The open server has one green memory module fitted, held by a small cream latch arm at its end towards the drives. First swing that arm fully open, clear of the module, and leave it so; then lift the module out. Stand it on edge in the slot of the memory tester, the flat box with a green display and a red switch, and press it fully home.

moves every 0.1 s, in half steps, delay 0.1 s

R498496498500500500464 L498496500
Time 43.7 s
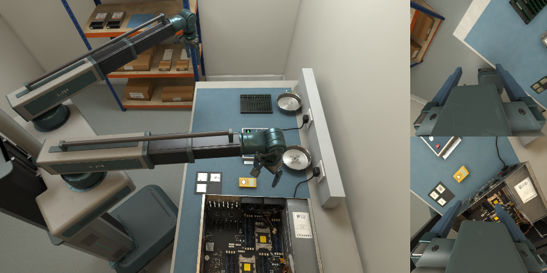C555 R541717347499600500565500424080e516654347 L468717528500600500565500424080e448654512

R494496491500496500500
R490496477500488500500
R483496460500478500500
R478496445500472500500
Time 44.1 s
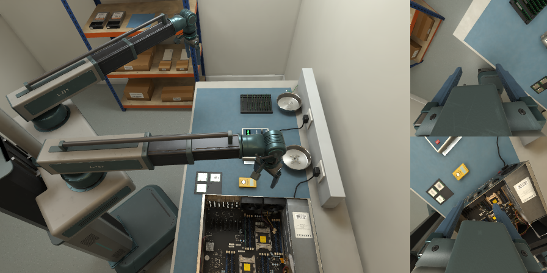C555 R540717343499600500571500430055e515654343 L468717528500600500565500424080e449654512

R475496437500468498500 L498496498
R474496435500466498500
R474496435500466500500
R474496435500466500500
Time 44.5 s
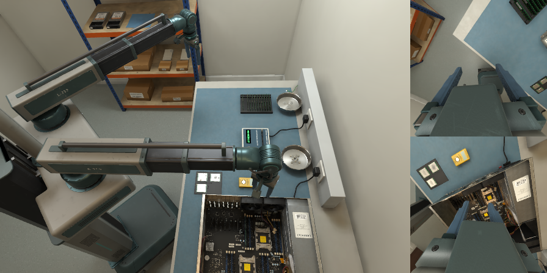C555 R535717330500600500586500449044e510654332 L468717528500600500565500424080e449654512

R474496435500466500500
R474496435500466500500
R474496435498466500500
R474496435498466498500
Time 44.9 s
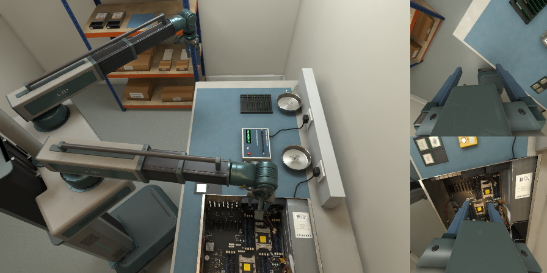C555 R530717316499600500596501472044e506654321 L468717528500600500565500424080e449654512

R476496441500470498500
R479496451500474500500
R486496464500480500500
R490496475500486500500
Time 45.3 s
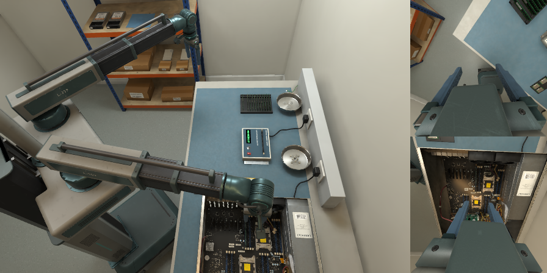C555 R526717306500600500600500491044e502654312 L468717528500600500565500424080e449654512

R491496485
hold
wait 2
R498500500 L496500501
R498506500 L496506501
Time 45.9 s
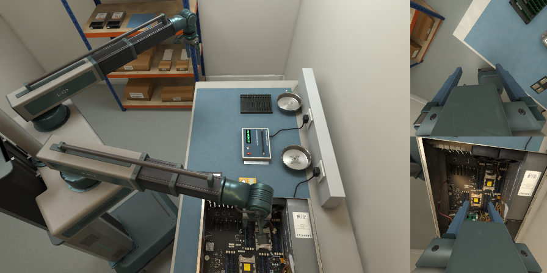C555 R526717304500600500600500493044e502654311 L468717528500600500565500424080e449654512

R498514498e500518502 L496514499e498518500
R498524498e498528502 L498524498e500528498
R496534499e498536502 L498534498e500536500
R496542501e498542502 L498542500e500542500
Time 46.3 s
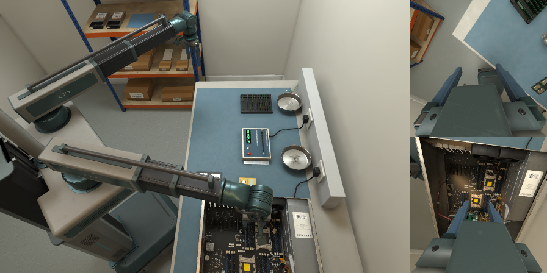C555 R526721304500600500600500493044e502660311 L468721528500600500565500424080e449660512

R496550501e498546502 L496550501e500546500
R498556500e500546502 L496556501e500546500
R498556498e500546502 L498556498e500546500
R498556498e500546500 L498556498e500546500
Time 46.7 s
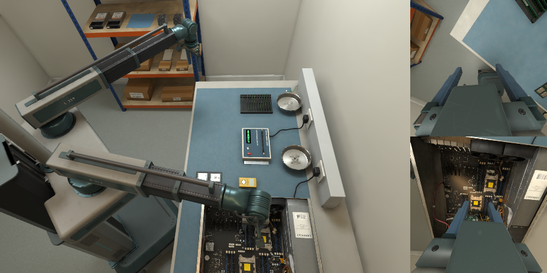C555 R526731304500600500600500493044e502670311 L468731528500600500565500424080e449670512

R498556498e500546500 L498556498e500546500
R498558500e500546502 L496558501e500546500
R496556501e498546502 L498558500e500546500
R496556501e498546502 L498556500e500546500
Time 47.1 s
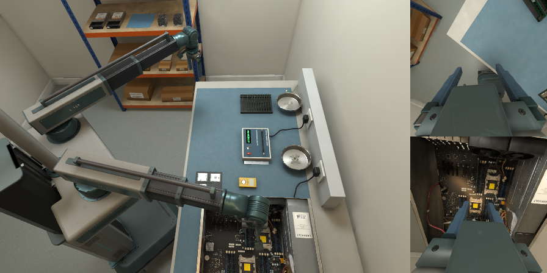C555 R526741304500600500600500493044e502680311 L468741528500600500565500424080e449680512

R498556498e498546500 L498556498e500546500
R498556498e500546500 L496556499e498546500
R498556500e500546502 L498556500e500546500
R496556501e498546502 L498556500e500546500
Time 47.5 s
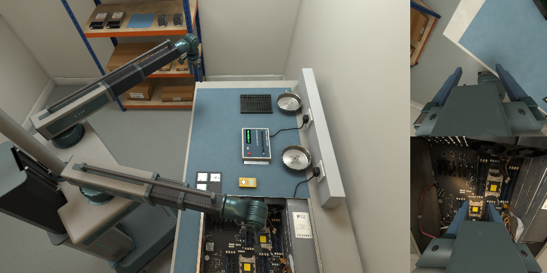C555 R526751304500600500600500493044e502690311 L468751528500600500565500424080e449690512

R498556500e500546502 L498556500e500546500
R498556498e500546500 L496556499e500546500
R498558498e500546500 L498558498e500546500
R498556500e498546502 L498556500e500546500
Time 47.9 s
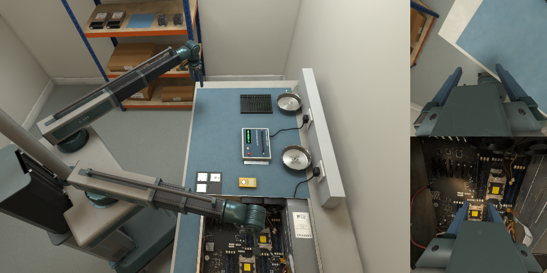C555 R526761304500600500600500493044e502700311 L468761528500600500565500424080e448700512

R498556500e500546502 L498556500e500546500
R498554500e498546502 L498554500e500546500
R496554499e498546500 L498556500e500546500
R496556499e498546500 L498556500e500546500
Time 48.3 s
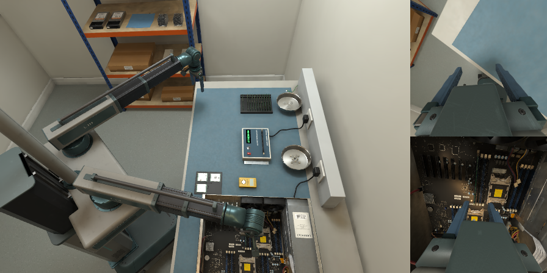C555 R526771304500600500600500493044e502710311 L468771528500600500565500424080e449710512

R498556500e500546502 L498556498e500546500
R498554500e500546502 L498554498e500546500
R498546500e500546502 L498546500e500546500
R498536498e500540500 L498536500e500540500
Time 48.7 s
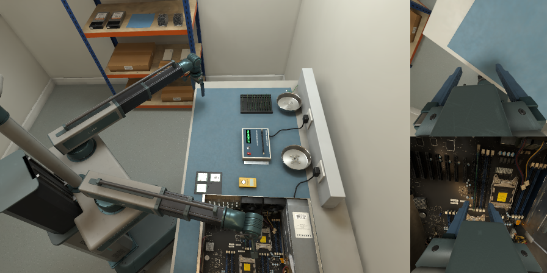C555 R526781304500600500600500493044e502720311 L468781528500600500565500424080e449720512

R498522498e500524500 L496522501e498524500
Re500510502 L496506499e498510500
R498498500 Le500502500
hold
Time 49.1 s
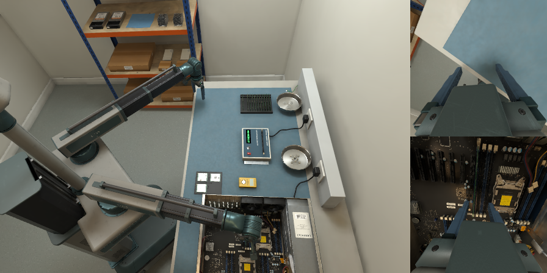C555 R526786304500600500600500493044e502723311 L468786528500600500565500424080e448723512

hold
hold
R501498496 L498498500
R505498493
R508498488
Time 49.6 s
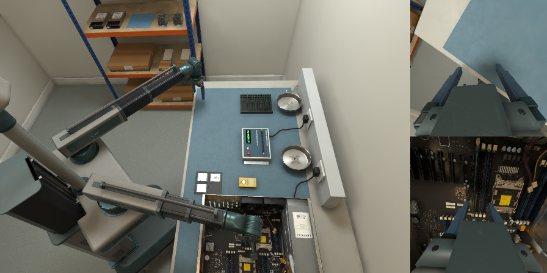C555 R526786303500600500600500493044e502723310 L468786528500600500565500424080e449723512

R506496489
R504496489
R502496489
R500496488
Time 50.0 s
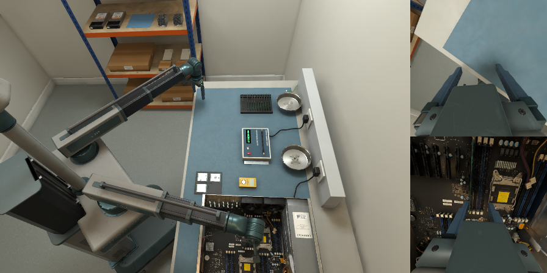C555 R528786301500600501600500493044e504723308 L468786528500600500565500424080e448723512

R500496486
R499496484
R499496484
R499496484
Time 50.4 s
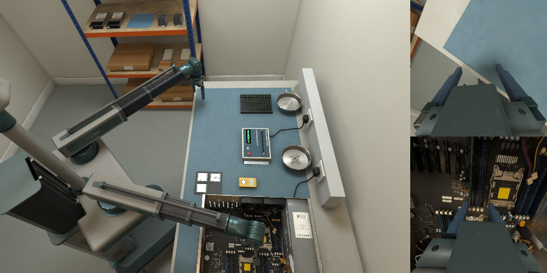C555 R528786299500600501600500493044e504723306 L468786528500600500565500424080e448723512

R499496484
R498496490498500498500
R499496494
hold
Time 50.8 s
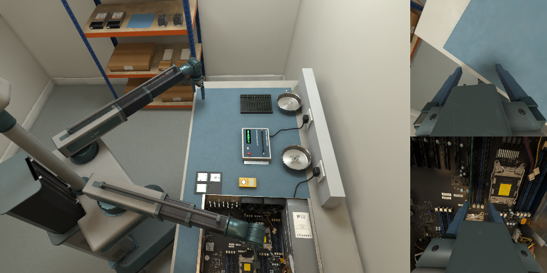C555 R527786297500600500600500493044e504723305 L468786528500600500565500424080e449723512

hold
R498496498
R494496501
R492496512
R488496526
R488496545
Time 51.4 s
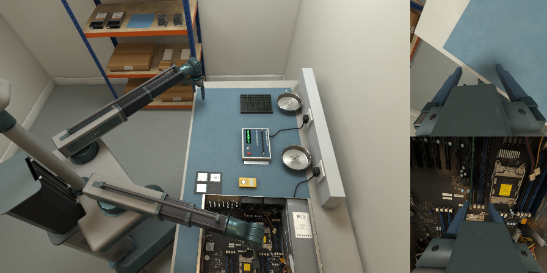C555 R527786299500600500600500493044e502723307 L468786528500600500565500424080e449723512

R485496555
R486496561
R488496561
R492496548
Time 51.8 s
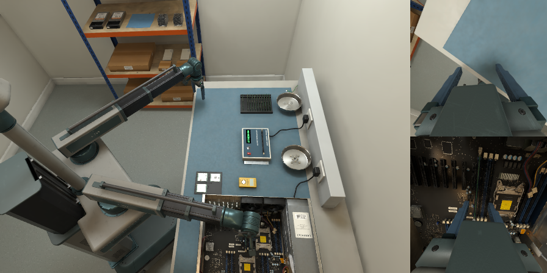C555 R524786310500600500600500493044e500723318 L468786528500600500565500424080e449723512

R495496531
R499496516
hold
R498496500
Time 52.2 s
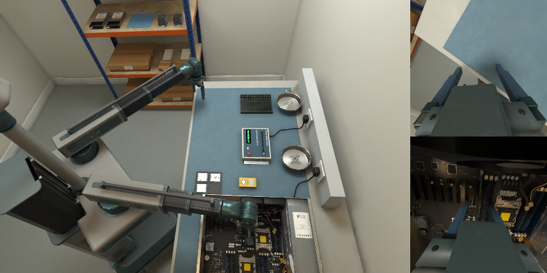C555 R524786316500600500600500493044e499723322 L468786528500600500565500424080e448723512

hold
R498496498500500500460
R498496498500500500460
R498496498500500500460
R498496500500500500460
R498496500
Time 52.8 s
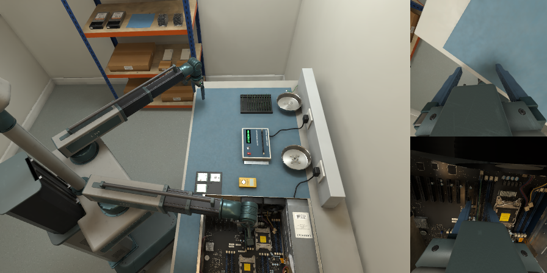C555 R524786316500600500600500493019e499723321 L468786528500600500565500424080e448723512

hold
hold
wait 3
R500494500 L498494500
R500486500e500488498 L498486500e500488500
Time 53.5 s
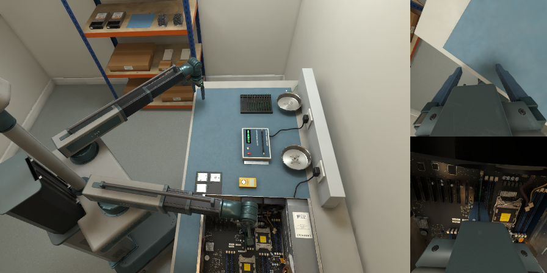C555 R524786316500600500600500493002e499723321 L468786528500600500565500424080e448723512

R498472500e500476498 L498472500e500476500
R498462498e500464498 L498462498e500464500
R498450498e500458498 L498450498e500458500
R498440500e500454500 L498442498e500454500
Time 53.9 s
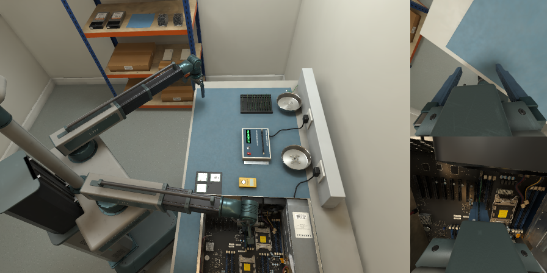C555 R524779316500600500600500493002e499716321 L468779528500600500565500424080e448716512

R498438500e500454500 L498438500e500454500
R498438500e500454500 L498438500e500454500
R498438500e500454498 L498440500e500454500
R498436500e500454498 L498438500e500454500
